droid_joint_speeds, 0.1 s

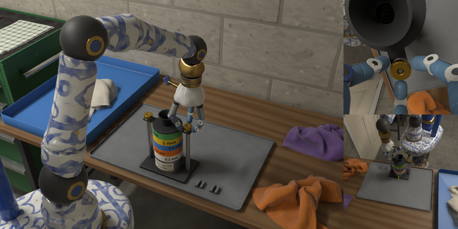R joints -8 14 -6 105 5 63 21, 471 38 202, -3 6 -100, 93 -36 -5, 32, tips 0 -24 147, 21 12 146, -21 12 147. Torso joints 498. Base. Camera -129 -690 912, 49 65 -58, 79 -61 -3

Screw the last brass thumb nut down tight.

[0.25, 0.01, 0.30, -0.01, -0.09, -0.01, -2.17, 0.83, 0.000, 0.020, 0.000, -0.020, -0.010, 0.000, 0.020, -0.010, 0.000, 0.000, 0.000, 0.000, 0.00]
